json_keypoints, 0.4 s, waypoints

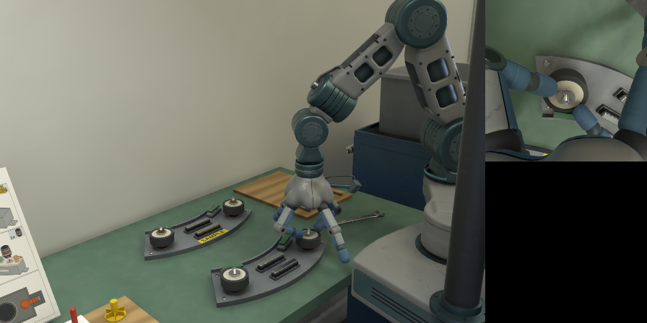R 333 143 33, 0 0 -100, 0 100 0, 33, tips 0 -26 128, 116 0 144, 0 25 127, -118 0 144. Camera -448 787 582, 80 -49 -34, -53 -85 -4
{"arm": {"points": [332.9, 143.0, 153.2, 333.5, 116.5, 33.3, 333.4, 169.1, 33.1], "thumb": [0.0, -26.2, 128.1], "index": [115.9, 0.0, 144.4], "middle": [0.0, 25.4, 127.4], "ring": [-117.8, 0.0, 143.6]}}

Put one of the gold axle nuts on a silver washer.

{"arm": {"points": [326.8, 124.4, 229.7, 344.8, 105.4, 109.6, 344.0, 158.5, 112.9], "thumb": [0.0, -26.3, 127.1], "index": [124.2, 0.0, 138.4], "middle": [0.0, 26.3, 127.4], "ring": [-123.2, 0.0, 138.9]}}
